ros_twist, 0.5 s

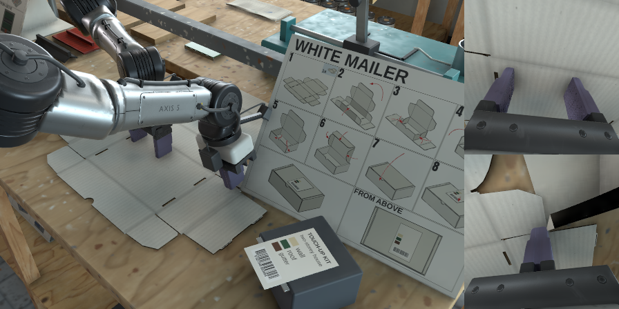R 574 -85 28, 20 3 -98, 80 -58 14, 0. L 382 25 15, 0 0 -100, 81 -59 0, 72. Base. Camera 660 -738 604, -11 78 -62, 99 13 0

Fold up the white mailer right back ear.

right_twist: {linear: {x: 0.012, y: -0.009, z: 0.000}, angular: {x: 0.00, y: 0.00, z: 0.00}}
right_gripper: {position: 0.000}
left_twist: {linear: {x: -0.018, y: 0.013, z: -0.001}, angular: {x: 0.00, y: 0.00, z: -0.01}}
left_gripper: {position: 0.072}
cmd_vel: {linear: {x: 0.000, y: 0.000}, angular: {z: 0.000}}
